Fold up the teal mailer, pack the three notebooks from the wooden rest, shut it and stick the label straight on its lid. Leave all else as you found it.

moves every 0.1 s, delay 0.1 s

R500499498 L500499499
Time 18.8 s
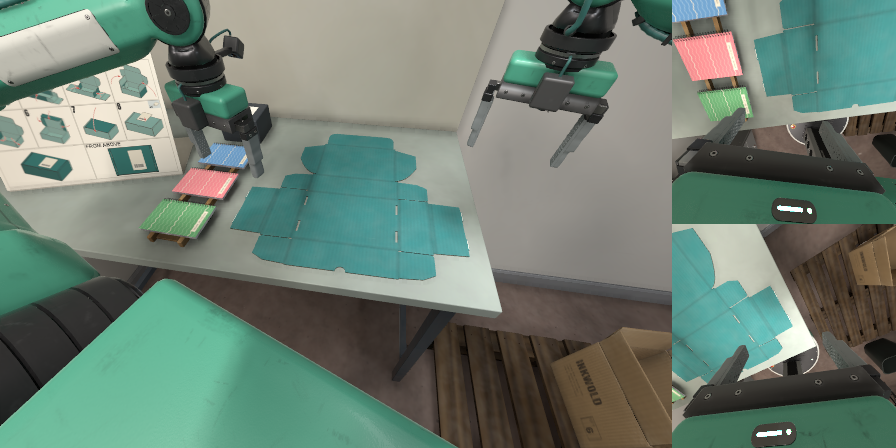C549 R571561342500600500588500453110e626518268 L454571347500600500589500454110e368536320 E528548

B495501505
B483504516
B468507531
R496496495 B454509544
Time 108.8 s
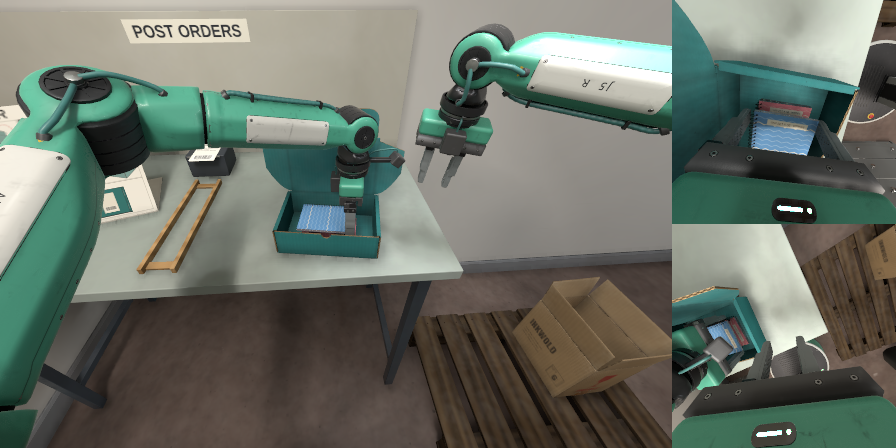C542 R550572365494599509596508475036e625524302 L508607372500600500492500400095e429530329 E501541

L499514499501500500510
L499506499
hold
hold
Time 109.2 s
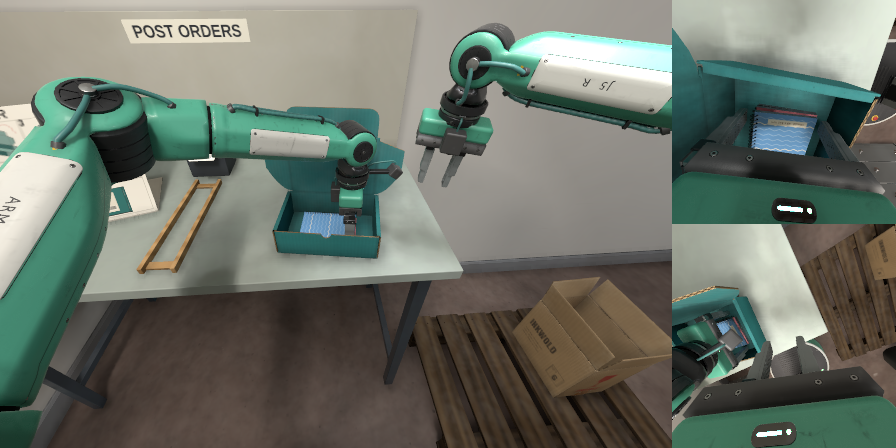C541 R550572365494599509596508475036e625524302 L508611373500600500492500400105e429532329 E501541

R498499499500502500500 L499496499
R492495499498511501500 L499478499
R485491499497521502500 L498458499500500500496e499481494
R480489499496528503500 L494445499e498475492
R479488499495532503500 L487441500500500500481e492475490
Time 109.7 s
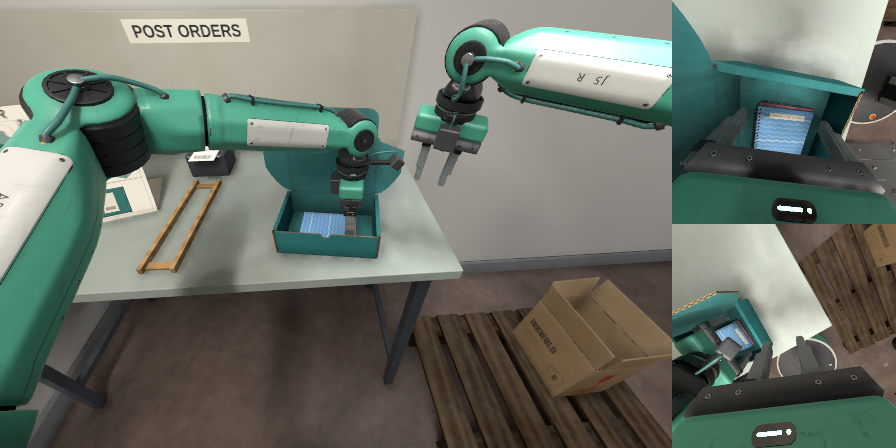C542 R547571365494600508591509461036e623523303 L508603372500600500492500400103e428528328 E501541

R480487501495533503500 L471448502e479480489
R480487503496533503500 L456453505500500500483e468483487
R481488505495532503500 L447458505e463486486
R484488507495532503500 L446459505500501500483e464488485
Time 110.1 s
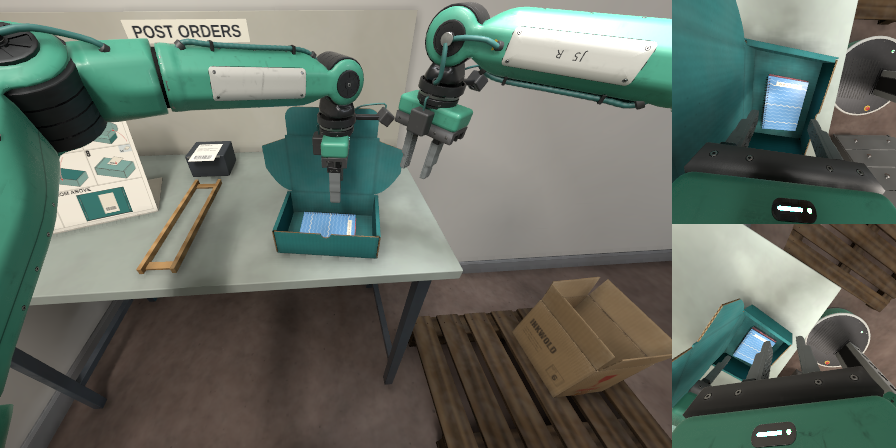C542 R538565366492600504558508419036e614516307 L494578374500600500492500400066e415517321 E501541

R488488512496532503500 L446460507500501499500e465491484
R491488517496533503500 L447462511499500496487e467496485
R493489527495532503500 L452470521498500492500e474505492
R495491538496530503500 L458479534498500489500e484513500
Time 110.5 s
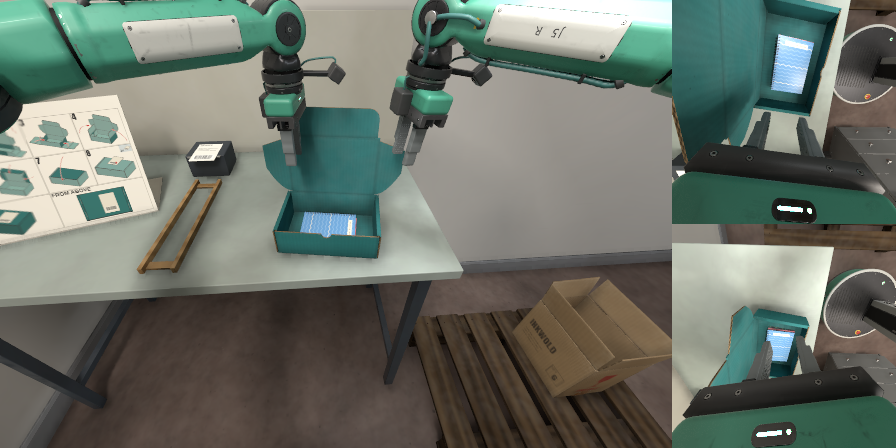C541 R533560372488599501515503401036e606513310 L472563378504600500491500400036e401515315 E501541

R499497546498519502500 L476492545499500492500e509515512
R503501547499508501500 L493500547e530514519
R504502529 L505502530500500500500e529510516
R503501509 Le514504507
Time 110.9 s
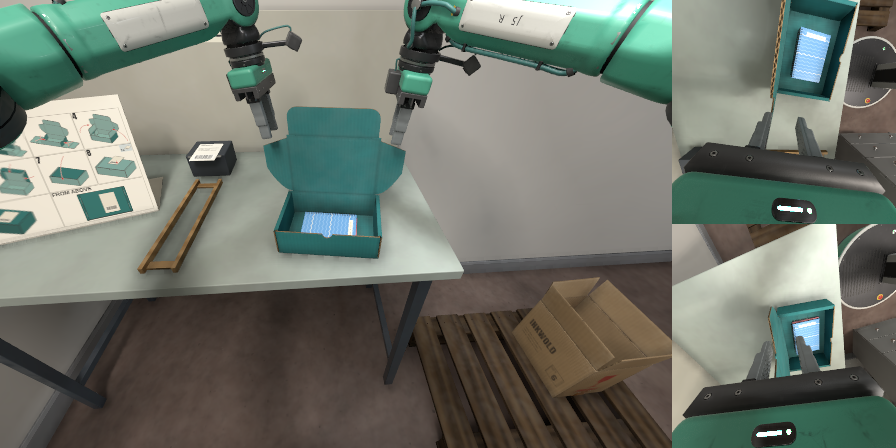C542 R533559389486599500491499400036e597515315 L464560394514599497491499400036e405519318 E501541

L501498498
R499497496
hold
hold
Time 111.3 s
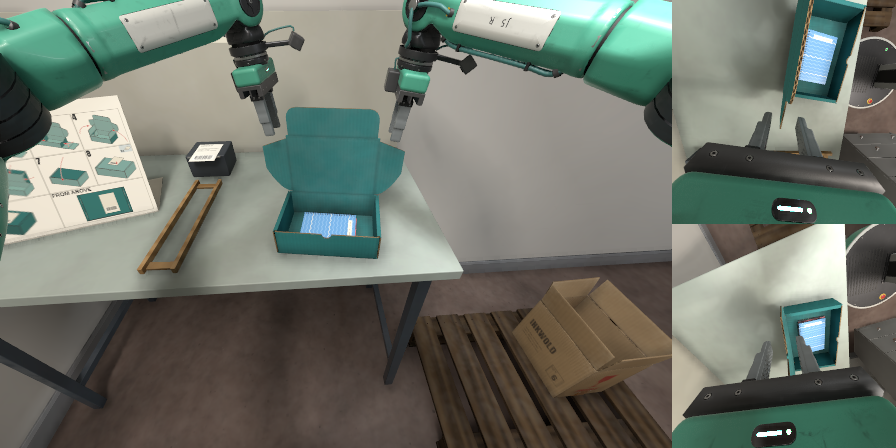C541 R533560391486599500492499400036e595516316 L464560397514599498491499400036e408520320 E501541

R500500501 L502501500
R500499500 L502500500
hold
R500500499
